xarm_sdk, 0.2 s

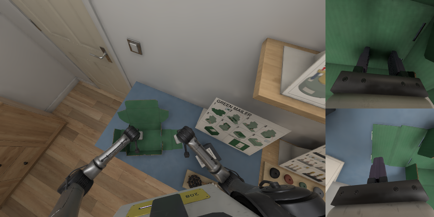R 267 -142 99, 0 0 -100, -14 99 0, 0. L 346 150 15, 0 0 -100, 17 99 0, 45. Base. Head -12 69. Camera 215 -11 852, 36 -7 -93, -20 -98 0
right.set_servo_cartesian([266.8, -142.0, 98.7, 179.8, 0.1, -171.8])
right.set_gripper_position(0)
left.set_servo_cartesian([346.1, 150.3, 14.7, -179.9, 0.2, 170.3])
left.set_gripper_position(410)
base.move(0.0, 0.0, 0.0)
head.move(-11.5, 68.8)

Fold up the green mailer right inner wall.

right.set_servo_cartesian([264.1, -175.1, 77.7, 179.8, 0.1, -185.3])
left.set_servo_cartesian([342.5, 153.0, 0.8, -180.2, 0.0, 170.3])
left.set_gripper_position(413)
base.move(-0.1, -0.1, 0.0)
